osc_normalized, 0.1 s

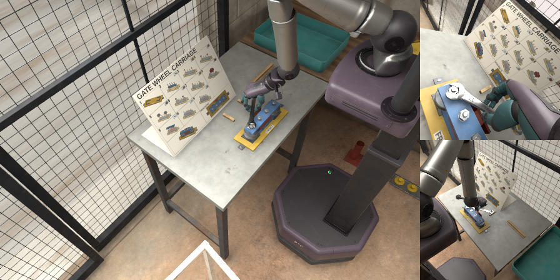R 407 154 882, 1 2 -100, 87 50 2, 13, tips 16 32 124, 24 60 126, 6 60 125, -10 44 56, -22 42 51. Base. Camera -75 898 1883, 42 -42 -81, -76 -65 -6

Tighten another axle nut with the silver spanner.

[0.011, -0.012, 0.000, 0.000, 0.000, 0.000, 0.99, 0.000, 0.000, 0.000, 0.000, 0.000, 0.000, 0.000, 0.000, 0.000, 0.000, 0.000, 0.000, 0.000, 0.000, 0.000, 0.000, 0.000, 0.000]
